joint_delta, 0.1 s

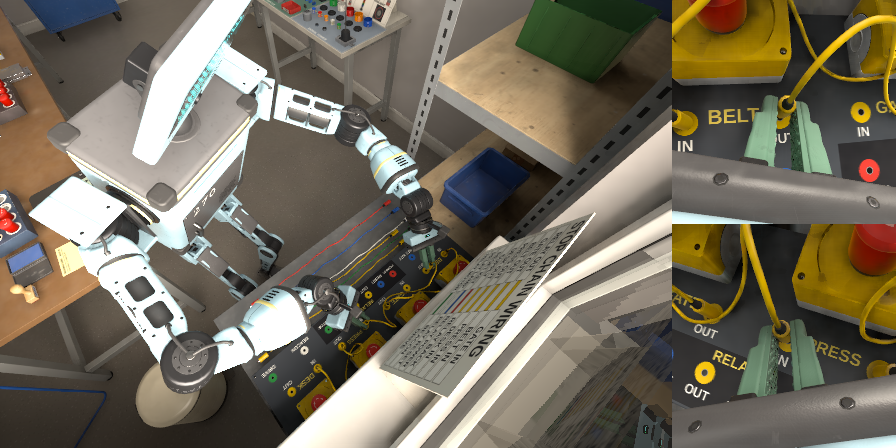R joints 105 27 -108 95 36 -57 84, 616 -102 74, 64 8 -76, 13 -99 0, 12. L joints 95 26 -84 57 84 -39 -10, 727 152 75, 50 -40 -76, -62 -78 0, 13. Torso joints 430. Base. Camera 645 -311 983, -23 44 -87, 90 44 -1

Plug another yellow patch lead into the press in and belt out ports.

R496500499499495501501488 L496501499501497503501487 B500500500
